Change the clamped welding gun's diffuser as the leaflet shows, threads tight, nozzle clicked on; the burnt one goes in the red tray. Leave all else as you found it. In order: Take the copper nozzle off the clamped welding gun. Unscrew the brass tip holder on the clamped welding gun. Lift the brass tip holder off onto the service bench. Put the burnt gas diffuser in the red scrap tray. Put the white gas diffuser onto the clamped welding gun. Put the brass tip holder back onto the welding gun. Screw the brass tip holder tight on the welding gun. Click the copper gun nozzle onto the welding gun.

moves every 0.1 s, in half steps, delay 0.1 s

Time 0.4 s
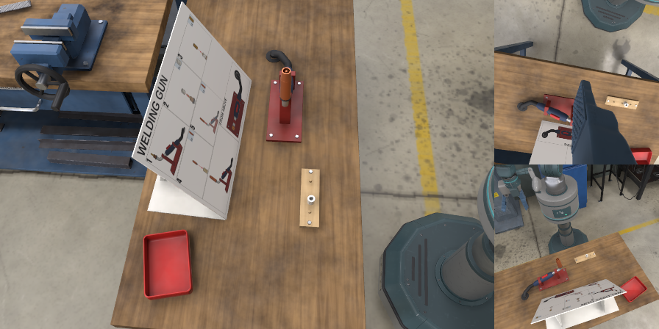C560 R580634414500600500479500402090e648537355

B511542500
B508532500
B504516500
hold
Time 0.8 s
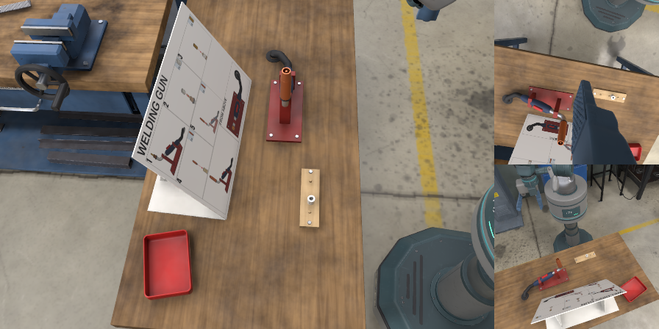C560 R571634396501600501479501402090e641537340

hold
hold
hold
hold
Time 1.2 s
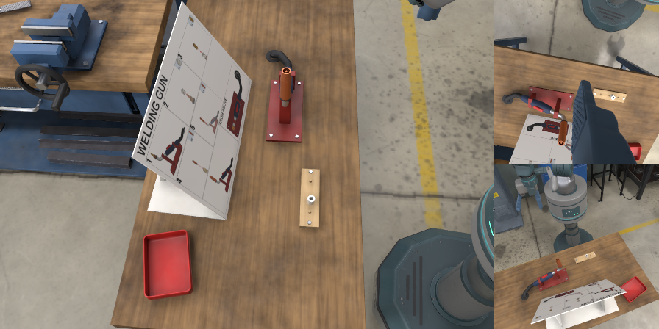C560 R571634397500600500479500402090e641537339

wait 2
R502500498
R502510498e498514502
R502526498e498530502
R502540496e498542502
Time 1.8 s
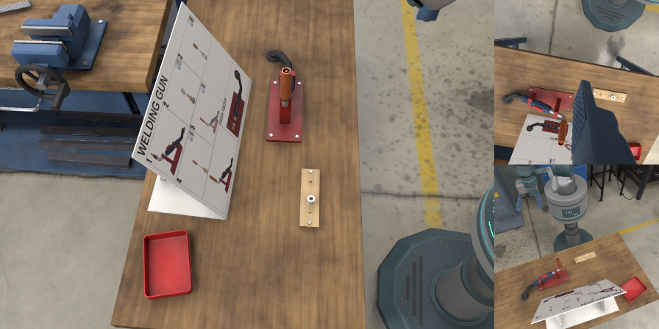C560 R571635397500600500479500402090e640538339

R502550496e496544503
R502550498e496544503
R502546498e498544502
R502538498e500544500
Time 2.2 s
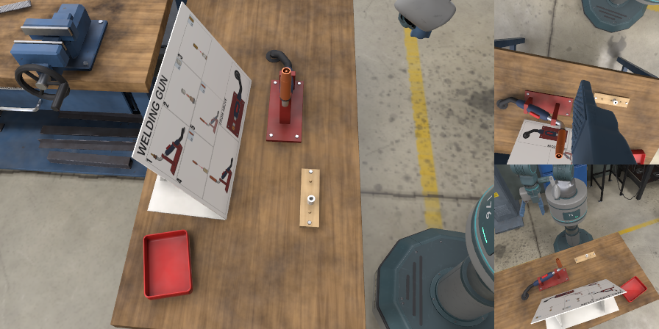C560 R571645397500600500479500402090e640547340

R502538498e498544500
R500540498e498544502
R500542498e498544502
R502540498e498544500
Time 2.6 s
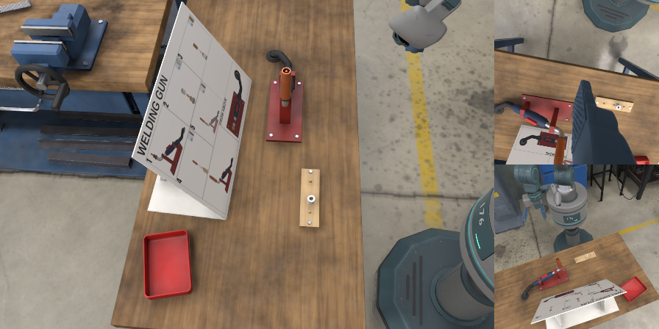C560 R571654397500600500479500402090e640556340

R502530498e502542498
R502516498e502532498
hold
hold
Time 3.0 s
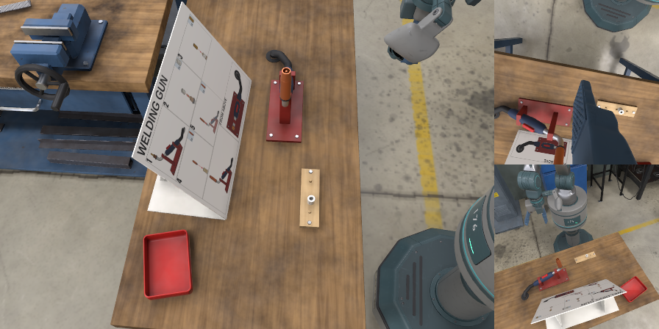C560 R571661397500600500479500402090e640565339

hold
hold
hold
R481496492502504504475
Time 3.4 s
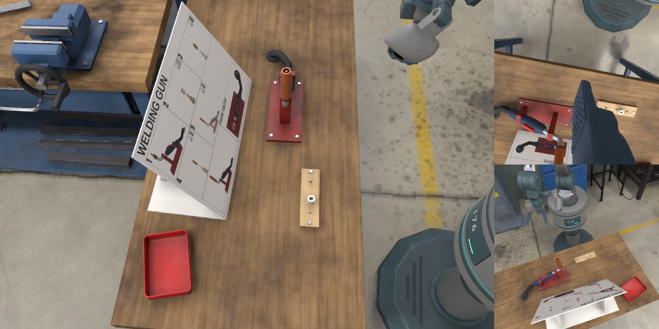C560 R571661397500600500479500402090e640565339

R457492485503506508500
R432488476505510513500
R417486474506512515500
R409484471508514517500
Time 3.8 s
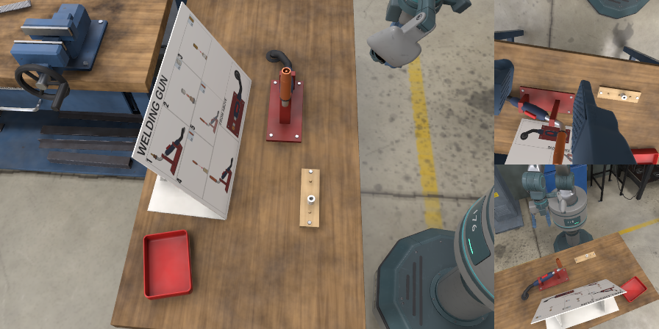C560 R560660394494600503473501404065e639565339

R407484471508514519500
R407484471508516521500
R406486475506516521500
R407492483506514521500
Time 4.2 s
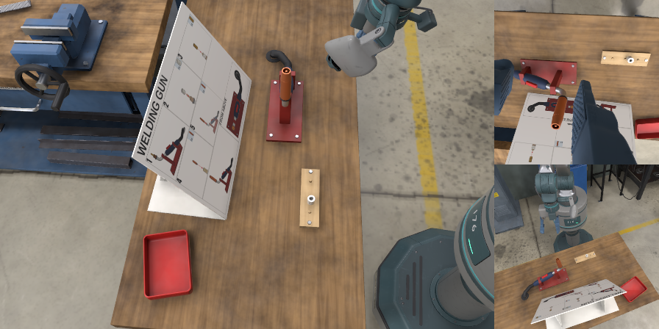C560 R540657388482598510463503407065e634566339

R410498493506512517500
R418508508503508512500
R427518518501504510500
R445520524501502508500
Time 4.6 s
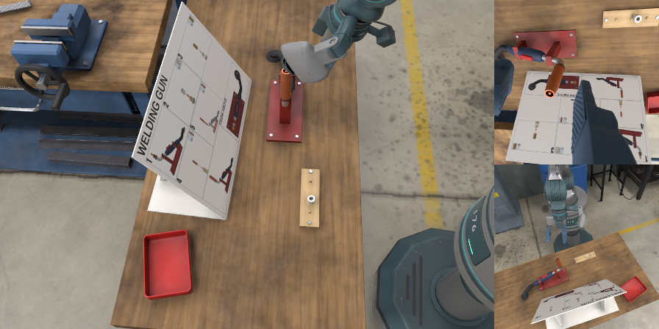C560 R522658388474595514456501410065e624568341

R461516520501502506500
R480508512
R494500503
hold
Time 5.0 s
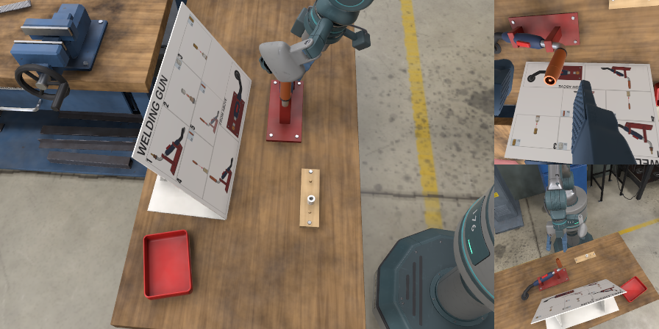C560 R514661392471595515454500411065e617571345

hold
hold
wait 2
R504496497
hold
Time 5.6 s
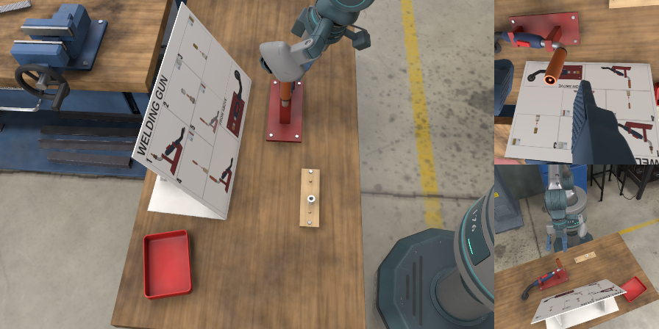C560 R514661392471594515455500411065e617571345

hold
hold
R490514513500502502477
R481530528
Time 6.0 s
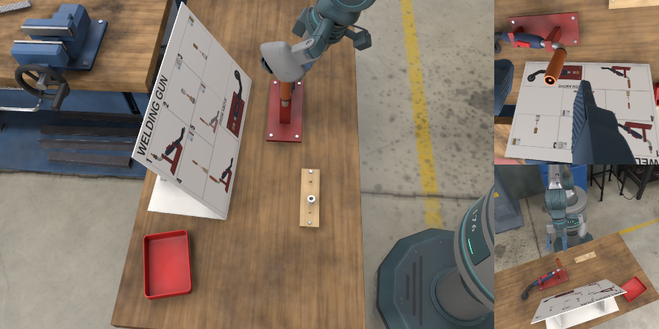C560 R514661391471594515454500411065e617571345

R475546537
R475552537
R485556524
R495558511
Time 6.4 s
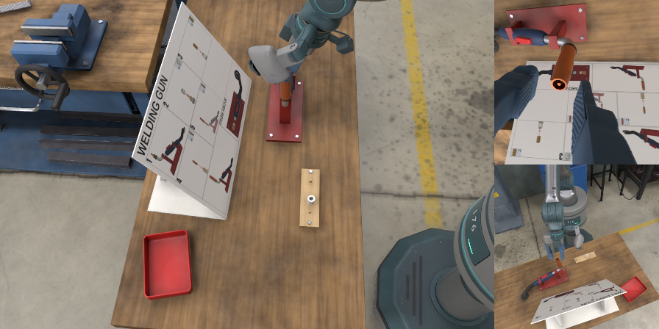C560 R509671399471594515454500411042e610575350

R502552504
R502548502
R504534502500502500500
R506524503
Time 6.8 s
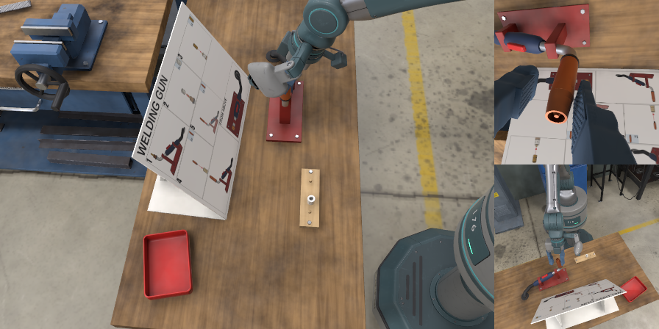C560 R509683400471594515454500411042e605578352

R504510502
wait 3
R502496498
hold
R502494498
hold
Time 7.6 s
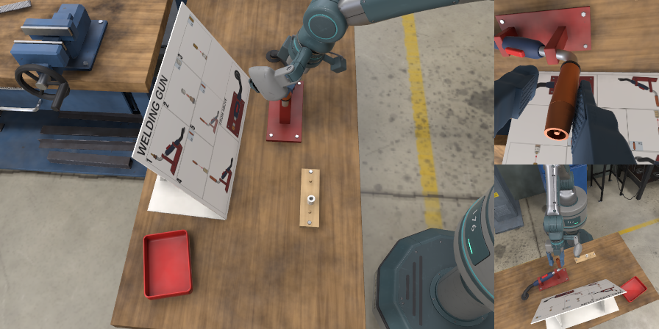C560 R509685401471594515453500412042e604579353

hold
hold
R502498498500500500460
R502498498500500500460
R502498498502500500460
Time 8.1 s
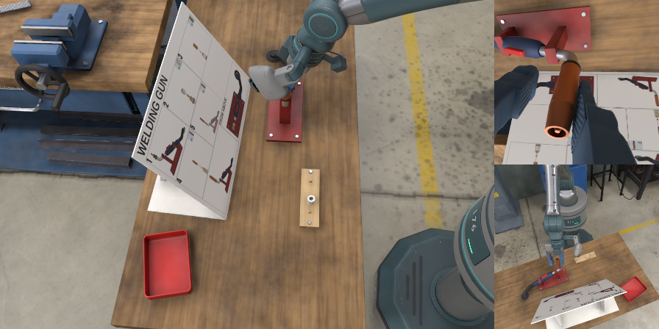C560 R509685401471594515453500412042e604579353

R502498498502500500470
hold
hold
R500496498
R500490498
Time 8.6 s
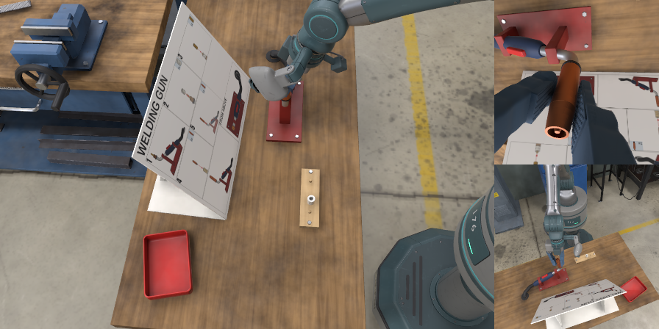C560 R509685401471594516453500412023e604579353

R500480498
R502470498
R502458496
R502446496
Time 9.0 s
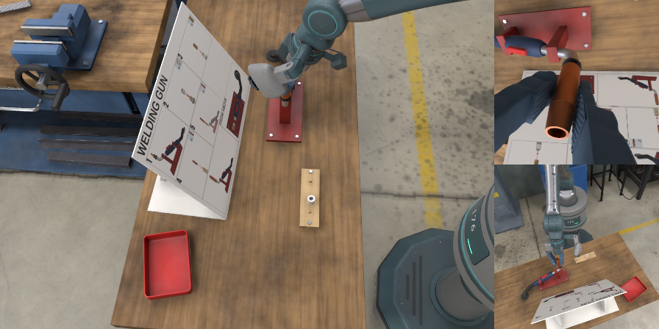C560 R509682401471594515453500412023e605579353

R502440496
R500430498
R500426498
R502436498
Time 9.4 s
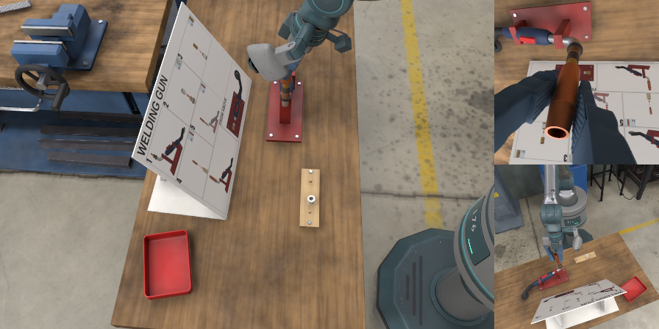C560 R509669401471594516453500412023e609576351

R502452498
R502474500
hold
R502496498
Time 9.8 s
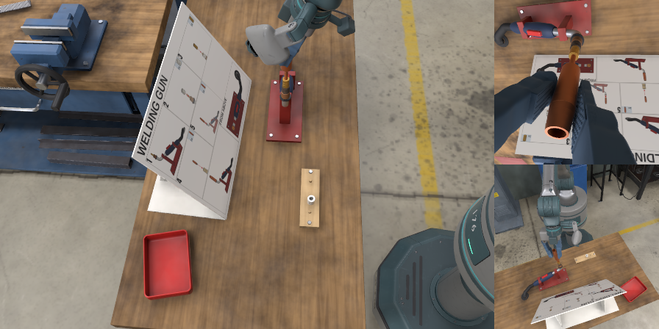C560 R509661401471594516453500412023e611575350

hold
R501496494
R497494477500498500500
R489492454500496500500
R483504425500494502500
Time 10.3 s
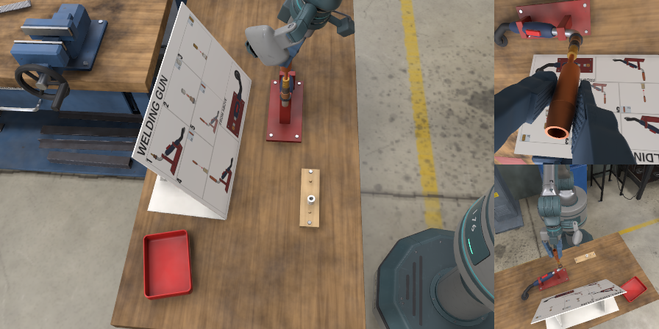C560 R509661400471594516454500411023e611575349

R478526411498492502500
R479560421498490500500
R485586442498488500500
R490604463500488500500
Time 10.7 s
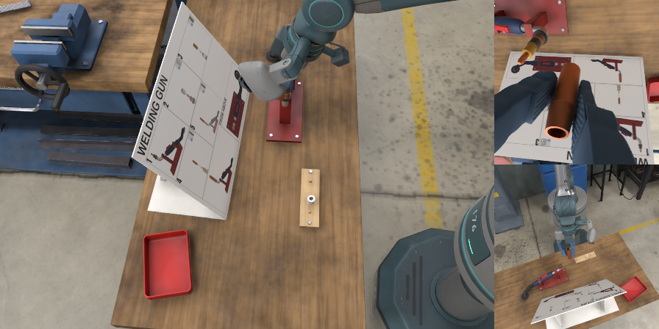C560 R504667384470594514458500409023e609575345

R495606473500490502500
R497608477500492502500
R498606480500492500500
R498602484500492500500
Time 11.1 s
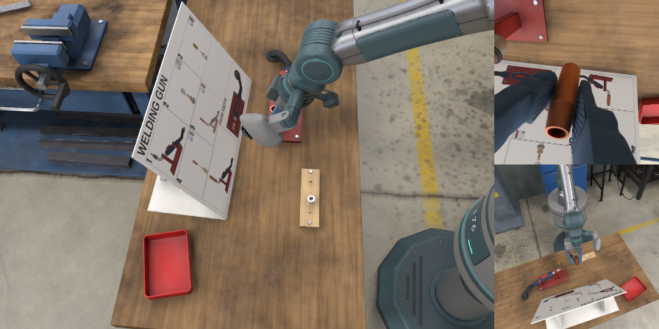C560 R502690377469594511465500406023e601579345

R499596488500494500500
R501588494
R502580496
R502566498
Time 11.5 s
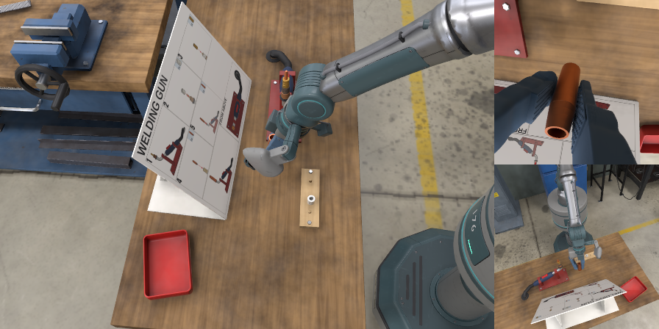C560 R501709374469595510469500405023e591586347

R502552498
R502534500
R502520500
R502508500
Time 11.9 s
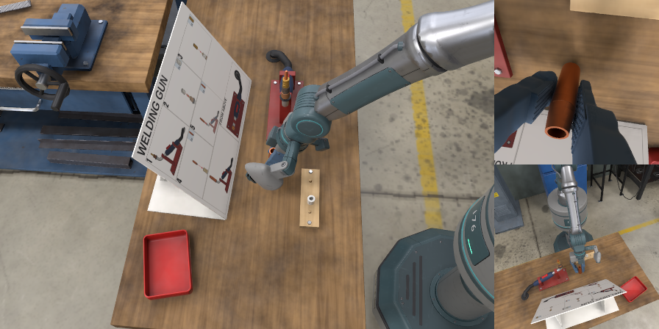C560 R502723374469594510469500405023e585592349

hold
hold
R502500498500500500511
hold
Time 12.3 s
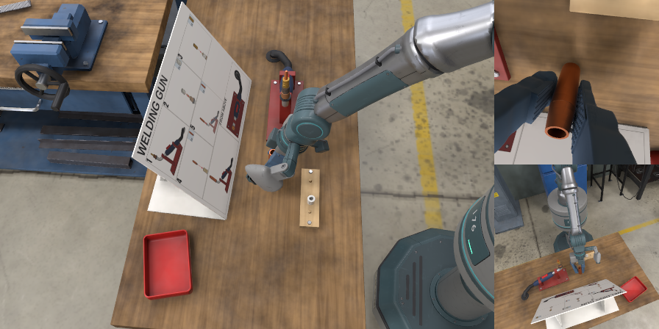C560 R501724374468594510469500405023e584593349

hold
hold
R502486498
R501470494
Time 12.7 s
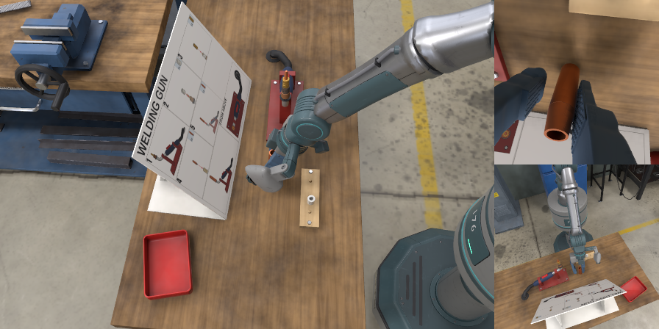C560 R502725374469594510469500405034e584593349

R499444492
R501418494
R502394502496510498500
R505380511491526493500
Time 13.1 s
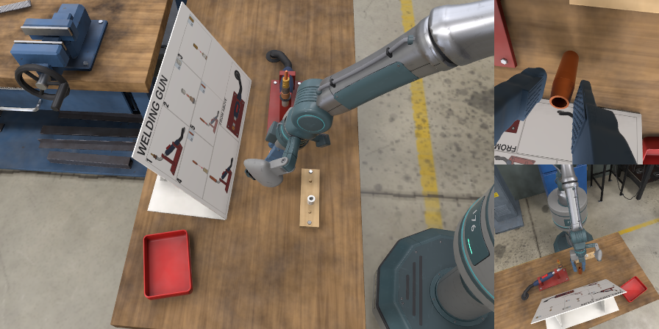C560 R501714373468594510469500405034e589588347

R508374519487540488500
R509374523486550486500
R511380529484558484500
R514386538482562484500
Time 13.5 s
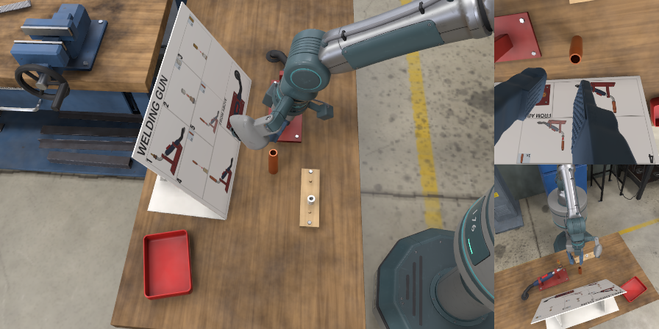C560 R502689377477597509446495416034e598581346

R517404556482562482500
R521428581484560482500
R521462593488554482500
R520494585490546485500
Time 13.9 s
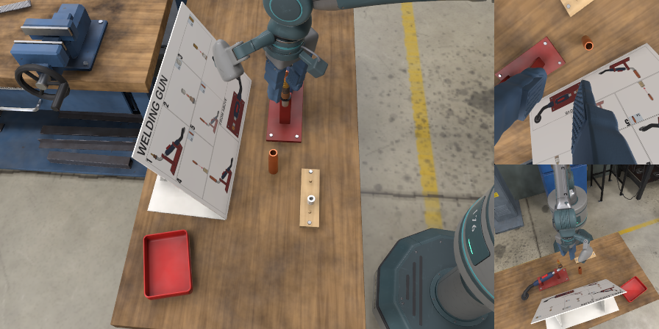C560 R506669388492600504414495449034e597583351

R517524560493532489500
R510546531498514496500
R505554511
R504554500502500500500
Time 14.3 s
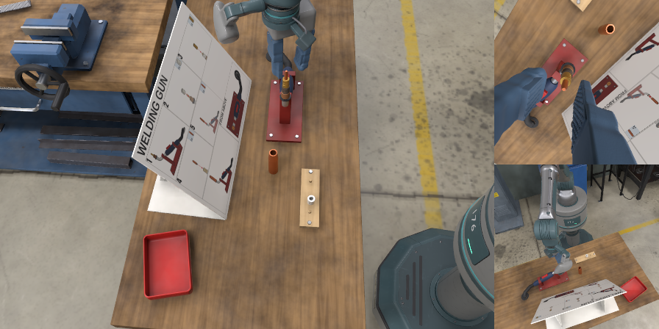C560 R508671402500600499405500470034e593589360

R504544500
R506532501
R506516501
R506506499
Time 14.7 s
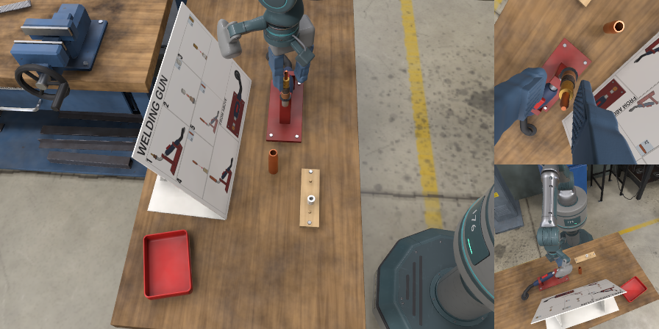C560 R509682403500600500404500471034e591591361

hold
hold
hold
R502496498500500500466
hold
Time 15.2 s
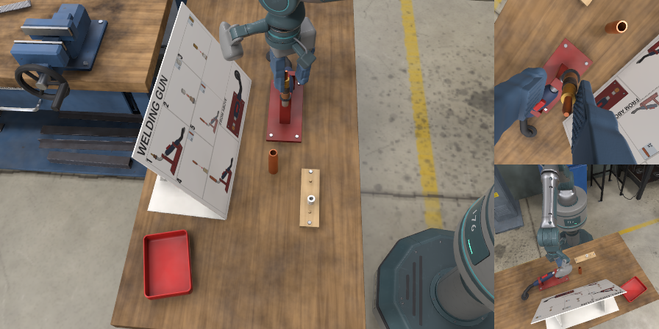C560 R510683403500600500404500470034e591590361

hold
R500498498
hold
hold
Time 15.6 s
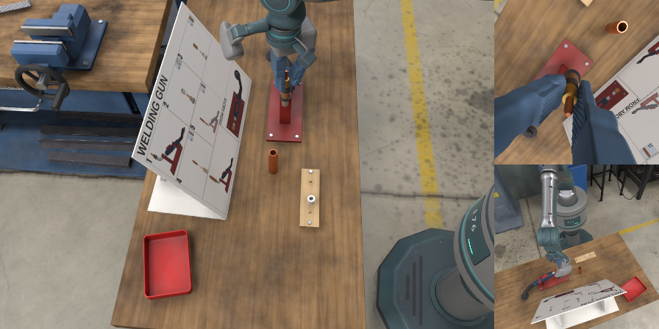C560 R510683403500600500404500471014e591590361

R500498496500486500500
R501498494502462500500
R501498494502434500500
R503498492500410500500
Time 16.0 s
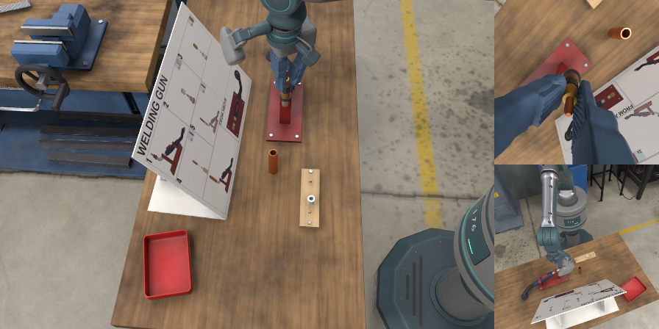C560 R510683403500600500411500454014e592590361

R505498491500394500500
R507498493500388500500
R507498493500388500500
R509498495500390500500
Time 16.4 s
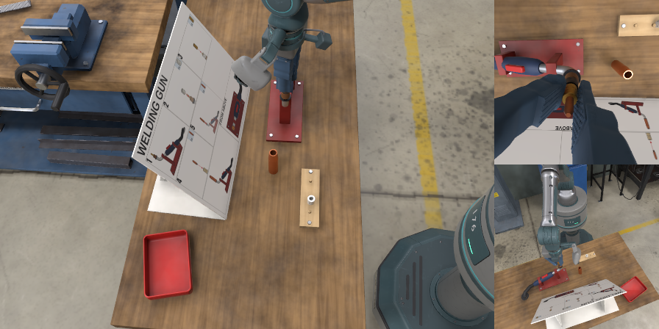C560 R511683402500600500468500405014e592589360

R509498495500390500500
R508498497500390500500
R508498499500390500500
R508498501500390502500
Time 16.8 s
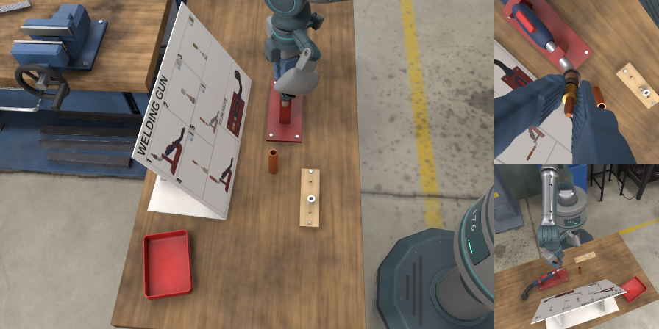C560 R513683402500600500546500411014e593589360

R508498503500390502500
R508498503500390500500
R505498505502390500500
R505498505502390500500
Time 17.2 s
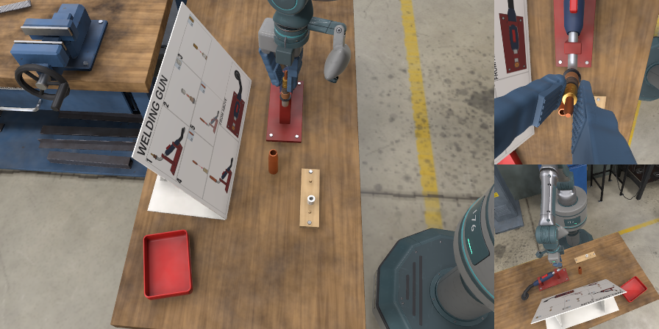C560 R513683403500600499593500463014e594588360

R503498506502390500500
R501498506500390502500
R499498506500400502500
R500498504502420502500
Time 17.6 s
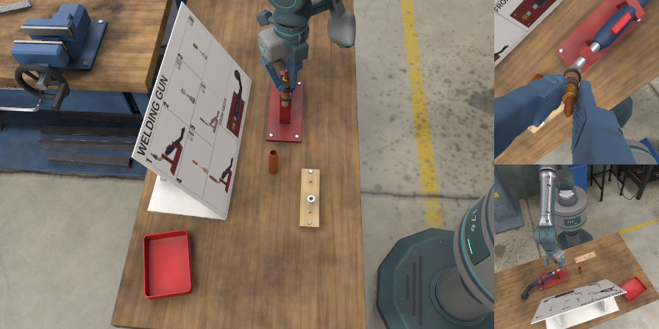C560 R513683404501600499591500542014e593589361

R500498502502448502500
R502498500500476502500
R502498500
hold
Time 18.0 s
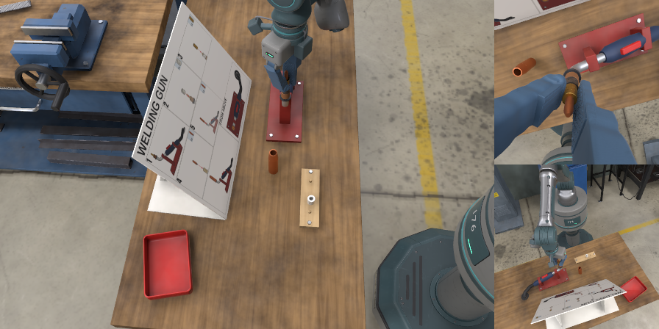C560 R513683405501600500566500575014e593589361

hold
R502498500500500500510
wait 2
R502496498500502502500
R502496498500510502500
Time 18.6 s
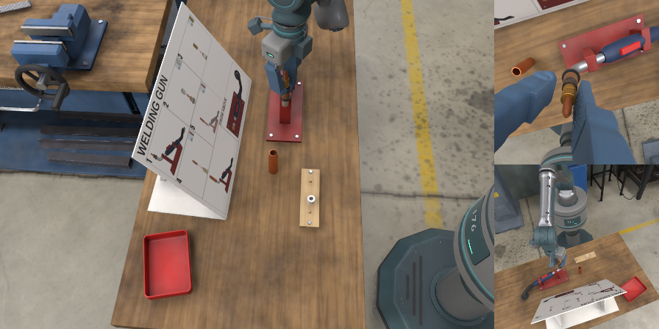C560 R513683405501600500566500575024e593590361

R506496499500526500500
R506496497500548500500
R507496495502568500500
R505496491502588500500
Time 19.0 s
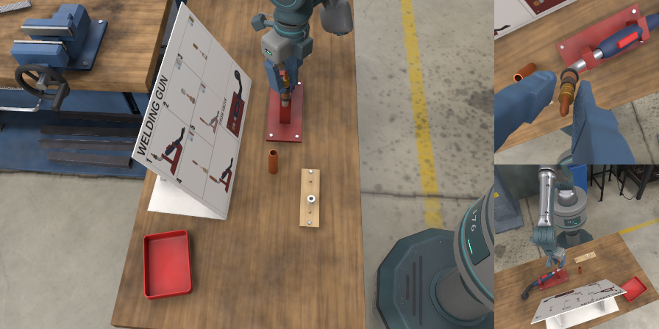C560 R514683405501600500575500566024e594589361

R506498487500604500500
R504498486498614500500
R501498488498618500500
R497498488500618498500
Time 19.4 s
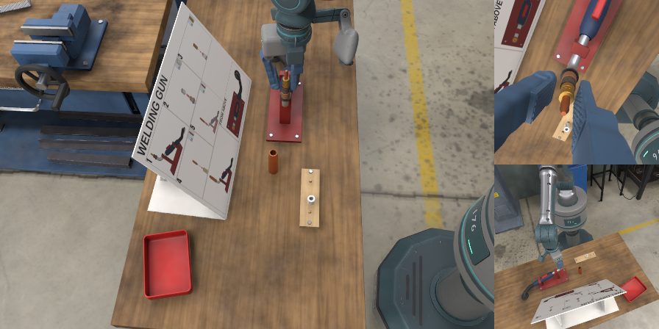C560 R514683403500600500600500494024e595588360

R495498489500618498500
R495498489500618500500
R495496491500618500500
R493496493500618500500
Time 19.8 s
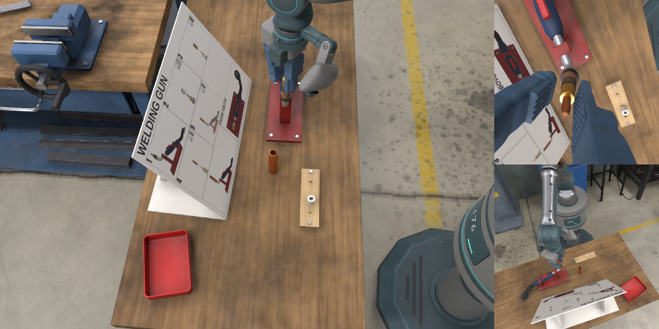C560 R513683401500600500560500420024e594588359

R490498497500618500500
R490498499500618500500
R492496501500618500500
R492496503502618502500
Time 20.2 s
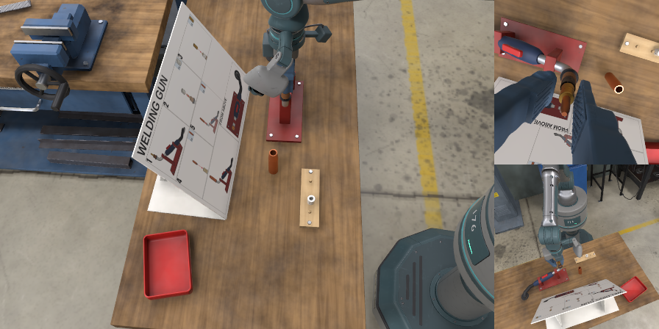C560 R511683401501600500477500403024e592589360

R493498505502618500500
R495498505500618500500
R497498508500618500500
R501496508502618500500
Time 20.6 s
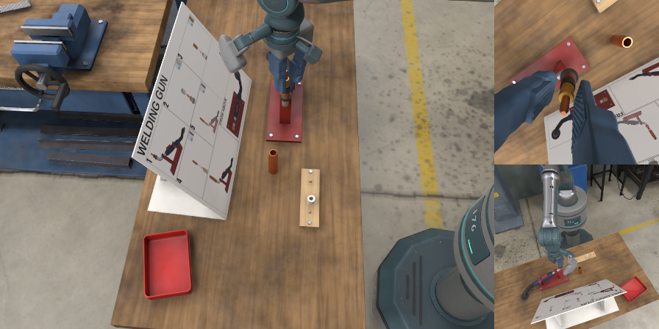C560 R509683402500600500416500445024e591591361

R503496508502618500500
R505496509500618500500
R505498509500618500500
R507498507500618500500
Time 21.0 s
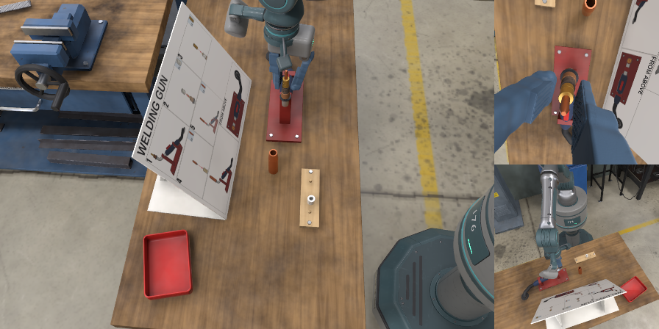C560 R509683404500600500408500539024e591591362

R509498505502616500500
R512496501502610498500
R510496497500598498500
R508498497500578500500
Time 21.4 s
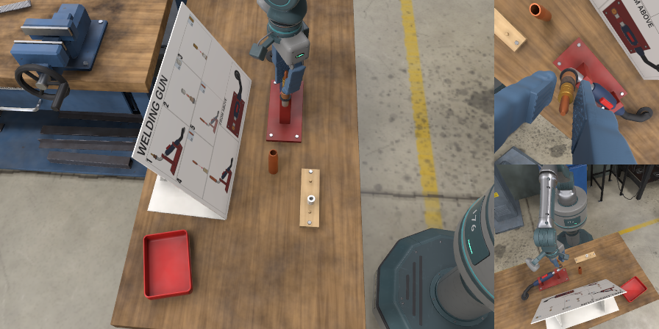C560 R511683406500600500459500591024e592591362

R507498495500558500500
R505498495500536500500
hold
hold
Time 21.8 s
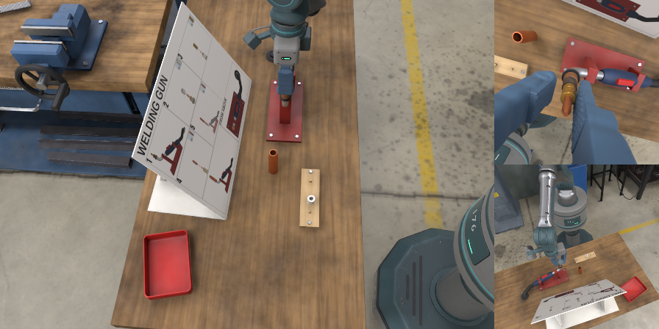C560 R512683405500600500513500599024e593590362

R502496498500500500500
hold
hold
R500498496500500500487
hold
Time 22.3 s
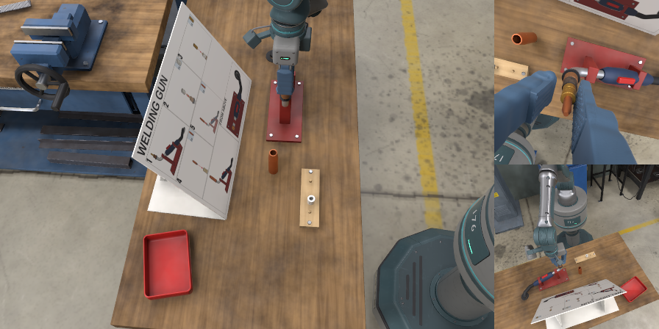C560 R512683405500600500514500599024e593590362

hold
hold
R502496498500486500500
R500496498500460500500
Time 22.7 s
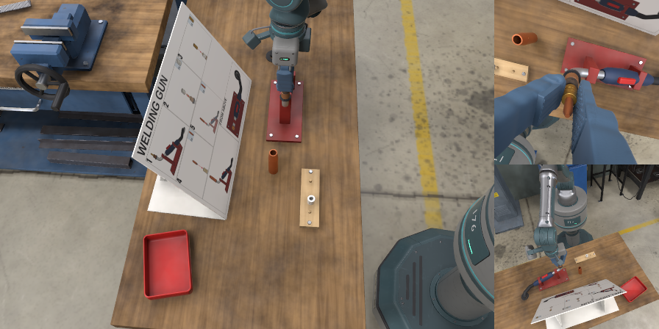C560 R512683405500600500514500599014e592590362

R498496498500428500500
R496496498500402500500
R497496496500388500500
R497496496500384502500
